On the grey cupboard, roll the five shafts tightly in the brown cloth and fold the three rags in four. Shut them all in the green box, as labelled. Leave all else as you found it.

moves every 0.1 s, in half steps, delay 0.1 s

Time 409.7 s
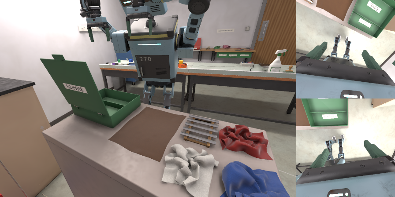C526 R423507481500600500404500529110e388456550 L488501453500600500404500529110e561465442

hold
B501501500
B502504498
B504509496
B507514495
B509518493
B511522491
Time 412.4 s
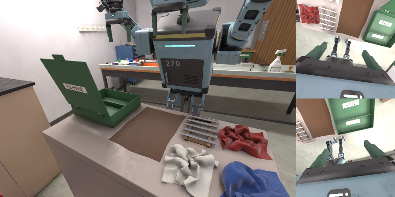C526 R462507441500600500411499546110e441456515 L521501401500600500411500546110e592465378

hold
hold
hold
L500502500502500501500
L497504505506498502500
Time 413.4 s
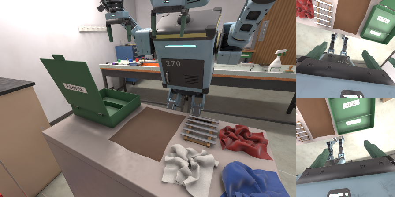C526 R462507441500600500411500546110e441456515 L519503406495599513409490541110e592468376

L479506534532486509500e506516487
L477502537537484509500e507520485
L474496541540480508500e510520485
L473492540544478509500e511522483
L468484539550474508500e511524483
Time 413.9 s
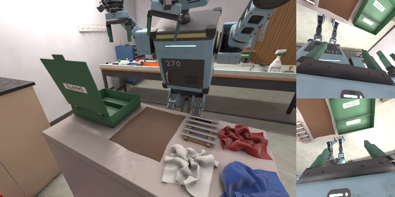C526 R462507441500600500411500546110e441456515 L513504415484590540406473523110e594472373

L466478535553470505500e512528481
L463470529556468505500e512530481
L459462519560464502500e513528482
L455460507562460499500e514534481
L452454493564458496500e516534482
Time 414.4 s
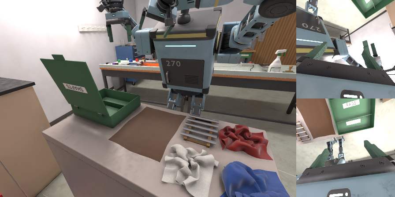C526 R462507441500600500411500546110e441456515 L502495424460555573408470473110e598480367

L448454477569456492500e516536482
L448458458572452491500e518536483
L449466439574450488500e518540483
L449478420574450483500e517540485
L451490405575448479500e519540486
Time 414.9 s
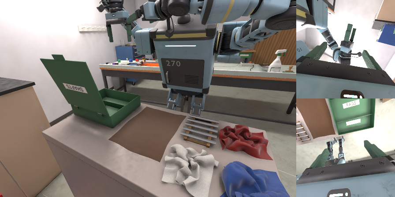C526 R462507441500600500411500546110e441456515 L488485413429510570431513429110e602490363

L455510391577446475500e522540488
L464530380575446474500e522538488
L474554372575444471500e525540490
L484578372577444468500
L498590376575446467500
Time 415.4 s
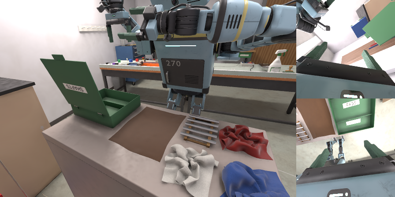C526 R462507441500600501411500546110e441456515 L479491384405494531475572435110e607499360

L513616383572446465500e520538494
L528626395567446462500e522538495
L543634409563448460500
L552630424558450461500
L562630440552452459500e517526499
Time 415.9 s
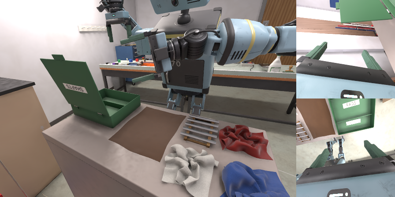C526 R462507441500600500411500546110e441456515 L485526352406528481528596503110e614509359

L571622455544456459500e514526500
L579612469540460459500e516516501
L583602481537462457500e516512501
L584592494534466458500e512510500
L585582504533472459500e509510501
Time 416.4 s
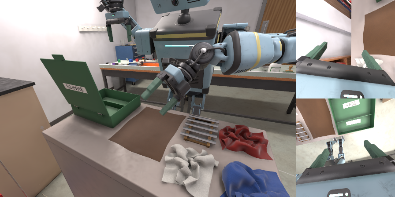C526 R462507441500600500411500546110e441456515 L504555343432567469548572550110e618514359

L583570510530476460500e509508501
L581560518528478463500e509508501
L577552525526480467500e509508501
L571540526523484467500e506506502
L565532524522486469500e502506501
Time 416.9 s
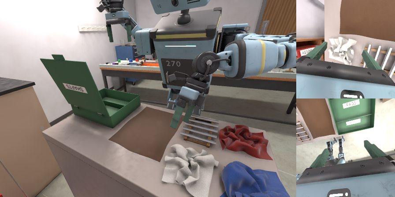C526 R462507441500600500411500546110e441456515 L529575347471594482552532579110e622517359

L558526525519488474500e504506500
L552522523517490477500e504506500
L544514521513494480500e504504500
L536508518511496483500e502504501
L528508515509496486500
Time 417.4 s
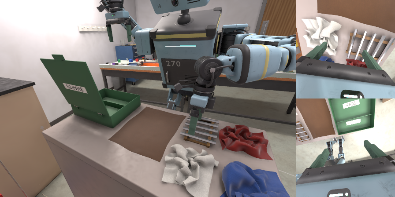C526 R462507441500600500411500546110e441456515 L542581353492600495549509587110e623518359

L520504510506496490500
L511504505504498493500
L503500502
hold
hold
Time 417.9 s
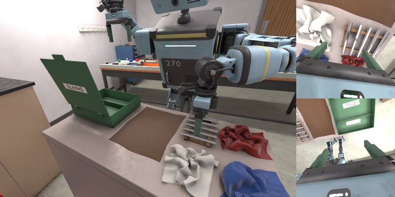C526 R462507441500600500411500546110e441456515 L547582356500600500547500588110e623519359

L500510500500500500484
L500522500500500500469
L499526502
L497524501500500500460
L497524501502500501460
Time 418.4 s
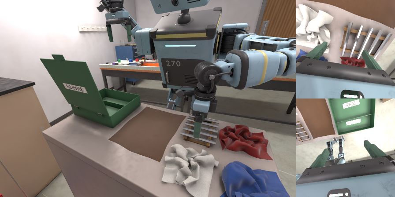C526 R462507441500600500411500546110e441456515 L547586356500600500547500588110e623520359

L499524502502500501460
L500524500499500502460
L500524500499500502460
L499524502500500500468
L497520501
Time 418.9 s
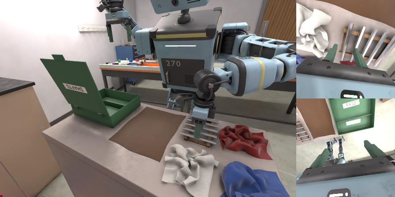C526 R462507441500600500411500546110e441456515 L547593356500600500547500588036e622525360

L498512499
hold
L502502501
hold
L500500500
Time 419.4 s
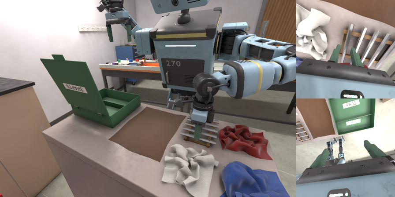C526 R462507441500600500411500546110e441456515 L546595356500600500547500588033e622525360

hold
hold
L499498497
hold
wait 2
L501508503500500500497
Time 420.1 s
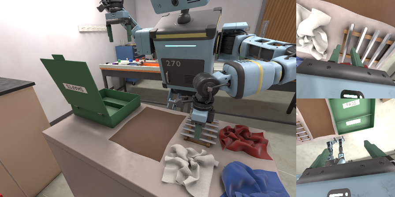C526 R462507441500600500411500546110e441456515 L546595356500600500547500588033e622525360

L501514503
L501516503
L501516503500500500497
L501516503
L502516501
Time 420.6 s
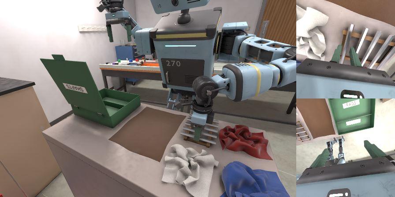C526 R462507441500600500411500546110e441456515 L546599357500600500547500588027e622527360

hold
hold
L500500500500500500493
hold
L500500500500500500493
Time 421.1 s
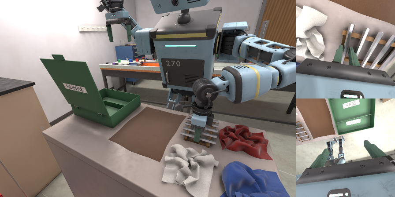C526 R462507441500600500411500546110e441456515 L547600357500600500547500588020e622528360

hold
L500500500500500500495
hold
L500500500500500500495
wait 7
L499492502
L496484502
L496480502e495484497
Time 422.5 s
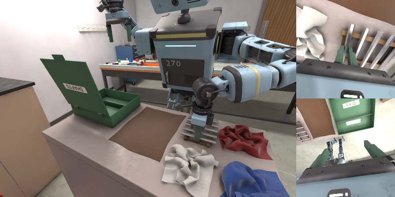C526 R462507441500600500411500546110e441456515 L546599357500600500547500588013e621528360

L496480502
L494480501
L494480501
hold
L500496500
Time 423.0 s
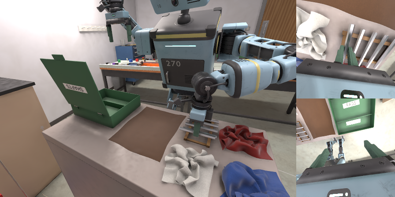C526 R462507441500600500411500546110e441456515 L545594357500600500547500588013e621525359

hold
hold
L472494518
L444490536
L433490543
L434490541
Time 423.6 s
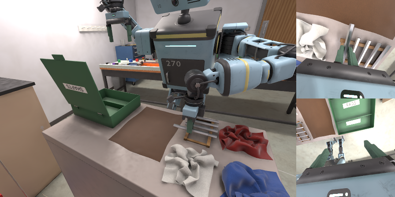C526 R463507441500600500411500546110e442456515 L538593362500600500547500588013e615525359

L435496544e430498503
L432502544
L429504545
L429506545
L430504543
